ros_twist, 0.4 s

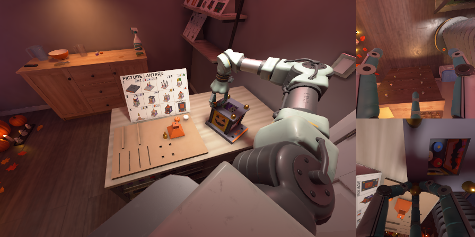R 386 -586 181, 0 1 -100, -84 53 0, 19, tips 0 -17 146, 15 8 147, -16 9 146. L 309 501 277, 0 0 -100, 0 -100 0, 142, tips 0 82 147, 71 -41 147, -71 -41 147. Base. Head -40 46. Camera 86 -53 649, 53 -45 -72, -65 -76 0

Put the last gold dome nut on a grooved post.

right_twist: {linear: {x: -0.001, y: -0.001, z: 0.001}, angular: {x: 0.00, y: 0.01, z: -0.96}}
right_gripper: {position: 0.004}
right_thumb: {thumb_x: 0.000, thumb_y: 0.000, thumb_z: 0.000}
right_index: {index_x: 0.000, index_y: 0.000, index_z: 0.000}
right_middle: {middle_x: 0.000, middle_y: 0.000, middle_z: 0.000}
left_twist: {linear: {x: -0.001, y: 0.000, z: 0.000}, angular: {x: 0.00, y: 0.00, z: 0.00}}
left_gripper: {position: 0.142}
left_thumb: {thumb_x: 0.000, thumb_y: 0.000, thumb_z: 0.000}
left_index: {index_x: 0.000, index_y: 0.000, index_z: 0.000}
left_middle: {middle_x: 0.000, middle_y: 0.000, middle_z: 0.000}
cmd_vel: {linear: {x: 0.000, y: 0.000}, angular: {z: 0.000}}
head: {pan: 0.00, tilt: 0.00}
